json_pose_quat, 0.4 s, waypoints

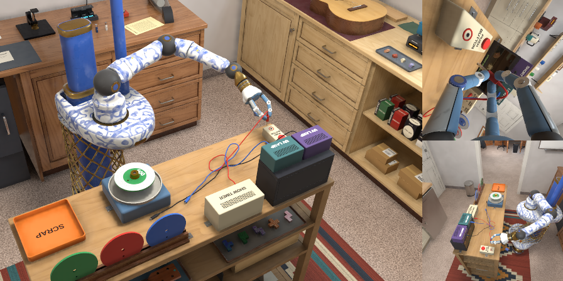R 521 484 133, 90 -4 -44, 44 -4 90, 13, tips 0 -15 147, 10 7 148, -15 6 150. Base. Camera 1575 -841 1385, -55 53 -64, 66 75 5
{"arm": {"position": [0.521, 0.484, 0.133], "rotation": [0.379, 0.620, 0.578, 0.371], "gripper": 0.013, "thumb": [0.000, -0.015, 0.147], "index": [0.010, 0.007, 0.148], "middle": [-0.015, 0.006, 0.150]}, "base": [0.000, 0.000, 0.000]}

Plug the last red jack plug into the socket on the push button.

{"arm": {"position": [0.521, 0.497, 0.128], "rotation": [0.390, 0.620, 0.580, 0.357], "gripper": 0.000, "index": [0.004, 0.005, 0.146], "middle": [-0.009, 0.006, 0.148]}}
